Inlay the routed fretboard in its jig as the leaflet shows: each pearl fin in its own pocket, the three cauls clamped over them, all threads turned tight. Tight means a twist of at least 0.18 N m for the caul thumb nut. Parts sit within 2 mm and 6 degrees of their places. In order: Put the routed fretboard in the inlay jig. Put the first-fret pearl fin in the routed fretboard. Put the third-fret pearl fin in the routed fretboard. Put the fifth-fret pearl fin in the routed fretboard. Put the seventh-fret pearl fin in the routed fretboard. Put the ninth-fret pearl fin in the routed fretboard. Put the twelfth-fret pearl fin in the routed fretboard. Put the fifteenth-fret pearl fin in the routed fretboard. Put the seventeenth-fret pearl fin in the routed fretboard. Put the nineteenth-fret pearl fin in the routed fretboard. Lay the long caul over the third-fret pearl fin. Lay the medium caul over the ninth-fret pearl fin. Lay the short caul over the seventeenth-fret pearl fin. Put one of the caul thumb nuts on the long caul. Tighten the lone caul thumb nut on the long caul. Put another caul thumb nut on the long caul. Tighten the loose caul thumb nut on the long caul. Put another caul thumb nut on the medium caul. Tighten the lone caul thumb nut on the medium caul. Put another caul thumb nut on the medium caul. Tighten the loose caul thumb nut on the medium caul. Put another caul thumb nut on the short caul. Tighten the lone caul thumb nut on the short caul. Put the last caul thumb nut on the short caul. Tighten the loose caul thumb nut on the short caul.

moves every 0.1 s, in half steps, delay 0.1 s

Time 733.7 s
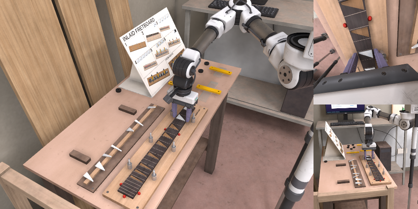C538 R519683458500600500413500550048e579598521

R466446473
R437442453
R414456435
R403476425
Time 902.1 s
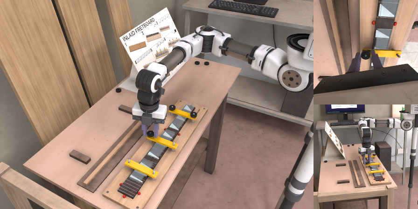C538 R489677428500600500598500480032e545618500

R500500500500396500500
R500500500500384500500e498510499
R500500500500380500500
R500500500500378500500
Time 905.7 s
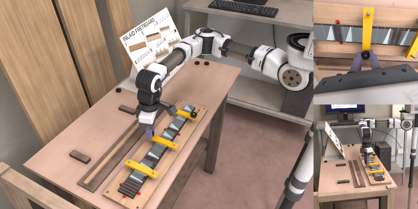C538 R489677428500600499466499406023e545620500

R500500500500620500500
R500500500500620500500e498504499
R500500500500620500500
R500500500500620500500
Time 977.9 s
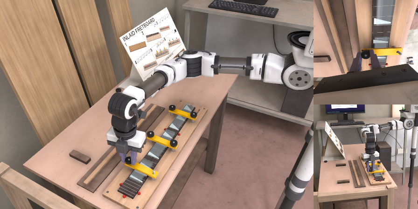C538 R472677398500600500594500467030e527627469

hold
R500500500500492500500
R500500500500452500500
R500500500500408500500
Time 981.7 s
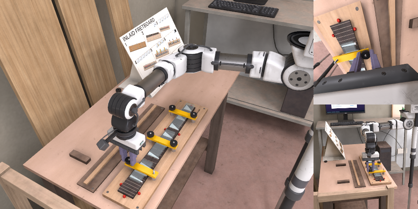C538 R472677398500600500421500562024e527622470

R500500500500618500500
R500500500500616500500
R500500500500616500500
R500500500500616500500
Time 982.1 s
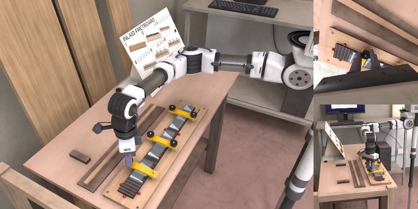C538 R472677398500600500497500600024e527623470

R501500498498616499500e499512497
R501500498497616501500
R501500498499618502500
R501500498500618500500
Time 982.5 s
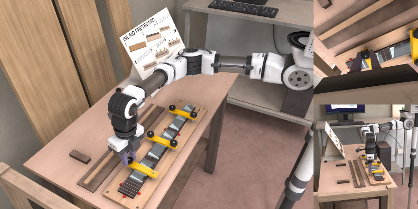C538 R472677398500600500574500567024e527625470

R501500498498618499500
R498500499498620499500e501514498
R499500502500612500500
R500500500500570500500
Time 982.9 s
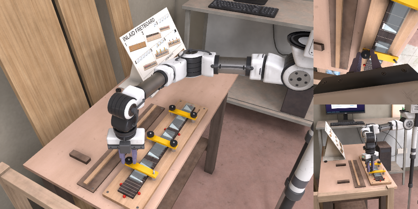C538 R472677398501600499599499487025e527627469

R500500500499526502500
hold
R500500500500502500500
hold
R500500500500502500515
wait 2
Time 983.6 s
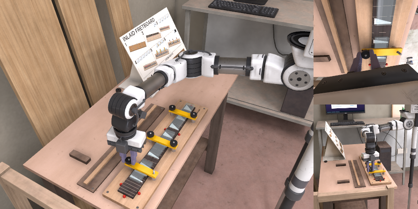C538 R472677398500600499595500467023e527627470

hold
hold
R500500500500500500500
hold
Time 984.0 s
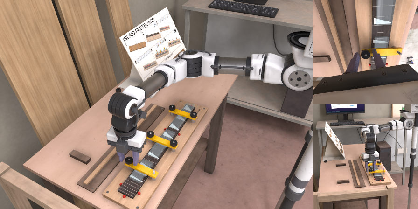C538 R472677398500600499594500467038e527628470

hold
R499480502503488499500
R497464512505470498500
R491470555509442495500
R482488601510418491500
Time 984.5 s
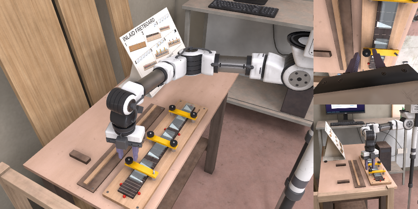C538 R472673400501600502598499483038e527625469

R478496627512408487500
R476500633510406487500
R476498633511406485500
R475500635509406482500
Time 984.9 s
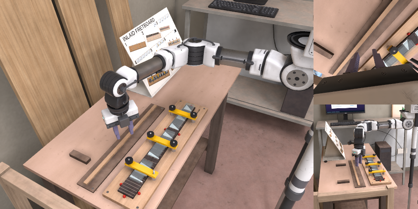C538 R466672427505599511587490548038e531620479

R473498634508406480500
R474500632507406477500
R474498632506406474500
R476498633505408472500
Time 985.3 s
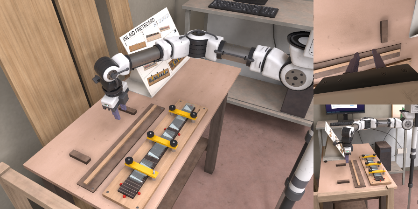C538 R460672456509597521534477591038e534616486

R476498633506408470500
R474498632505408467500
R475500630504410465500
R475504630502412464500
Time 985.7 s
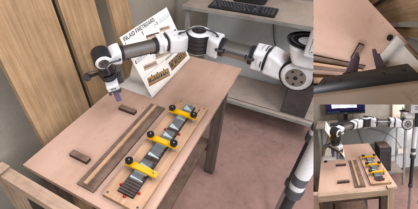C538 R454672485513594532464475590038e535613487

R475518619500414463500
R476534605501418461500
R485542567500432468500
R492540529501452477500
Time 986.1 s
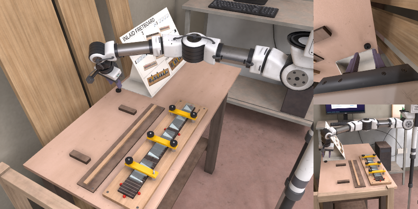C538 R449677509516590541414492551038e531616479

R497528507501472487500
R497514501500488494500
R497504501501496498500
hold
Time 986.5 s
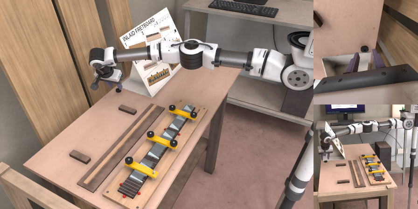C538 R449681512516588544406500535038e529620475

R500500500500500500500
hold
hold
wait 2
R507512505
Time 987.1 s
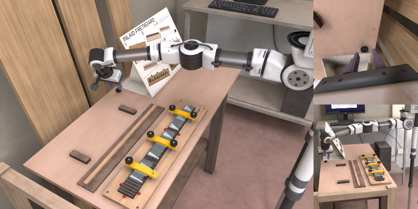C538 R449681511516588544406500534038e528621474

R513524512
R511530515
R507528514
R503518508
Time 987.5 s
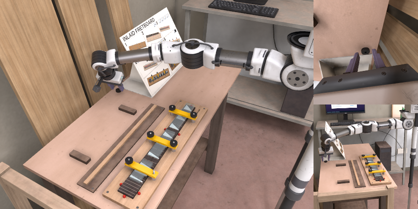C538 R450686514516588544406500534038e530622478

R501506503
hold
hold
R500500500500500500461
hold
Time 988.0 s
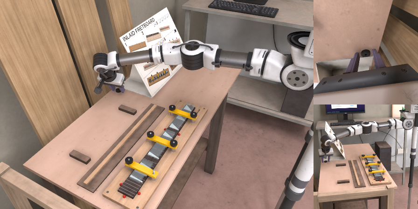C538 R451688515516588544406500534038e530623478

hold
hold
hold
hold
R499496497498498499500
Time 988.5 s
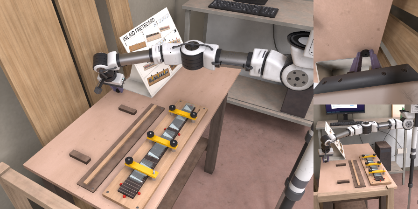C538 R451688515516588544406500534024e530623478

R495482491496494498500
R493464480493484497500
R498442452484464491500
R508430428476444486500
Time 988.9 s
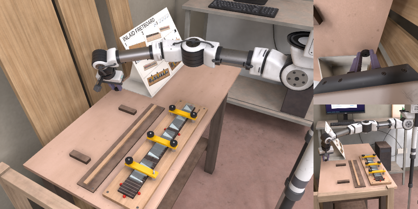C538 R450683511514590541403503525024e531621480

R524436406471434486500
R537452394470432488500e547468565
R543470390472430489500e543484554
R544482388473428491500e536492543
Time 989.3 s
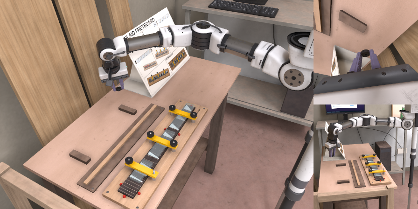C538 R456670491505596528404513475024e540610493

R545490386476428495500e534502538
R545496386477428497500
R542498383478428502500
R541502380479426504500
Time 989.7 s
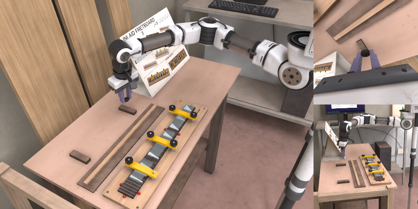C538 R465668467497599512432507427024e546610502

R539502378482426506500
R538502375484426508500
R538502375484426513500
R538500377485428515500
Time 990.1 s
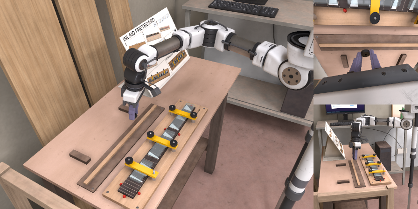C538 R474668441489599495480493402024e548613504

R538500377488428519500
R537500374489428521500
R538500375491430522500
R537500379494432526500e478528476
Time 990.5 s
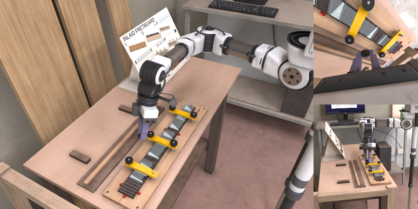C538 R483667414481596479535486407024e546618501

R535500383494432530500
R534504391494436530500
R526512422495452524500
R514516456498470516500
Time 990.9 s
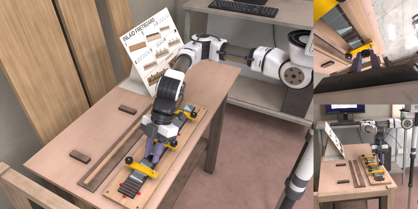C538 R491668390475590464576495435024e540623495

R506512481499484508500
R501506492498492504500
R501502498
hold
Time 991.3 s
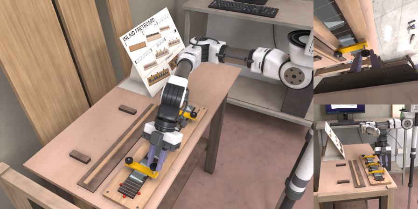C538 R492670386474588460583499445024e540625493

hold
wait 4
R498510499
R496518498
R498524499
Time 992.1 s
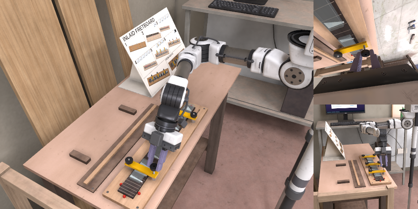C538 R492671386474588460583499444024e540626493

R499522502
R500514500
hold
hold
